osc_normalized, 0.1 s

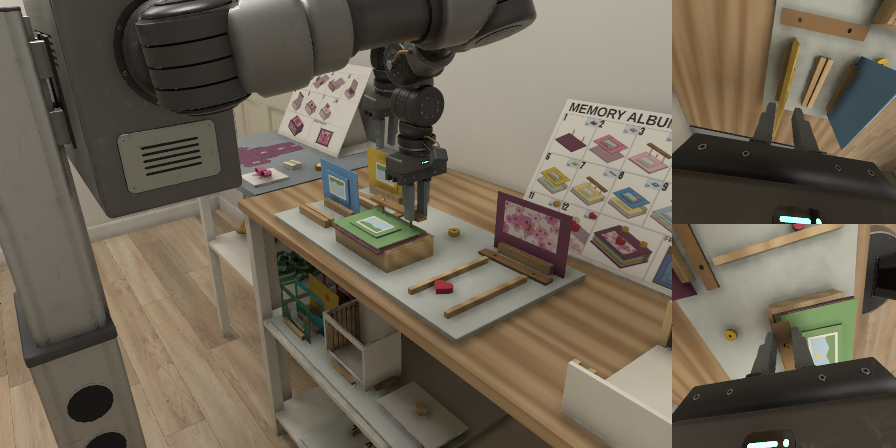R 507 -91 102, 0 0 -100, -100 1 0, 21. L 644 180 160, 3 15 -99, -100 0 -3, 24. Base. Camera -115 -812 512, 47 78 -41, 84 -54 -5

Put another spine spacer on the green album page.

[0.001, 0.000, -0.015, 0.000, 0.000, 0.000, 1.00, 0.000, 0.000, 0.000, 0.000, 0.000, 0.000, 0.57, 0.000, 0.000, 0.000]
